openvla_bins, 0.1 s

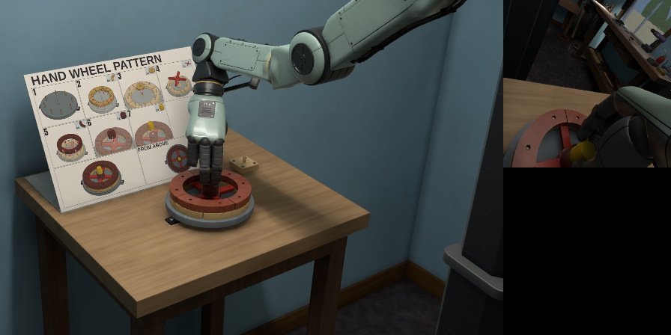R -87 12 1655, -7 89 45, -4 45 -89, 27, tips 19 33 149, 31 78 150, 9 78 150, -14 48 80. Base. Camera 854, 6 -89 -45

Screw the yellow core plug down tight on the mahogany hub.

128 128 128 128 127 128 48 128 127 128 128 126 128 128 126 128 128 128 128 128 128 128
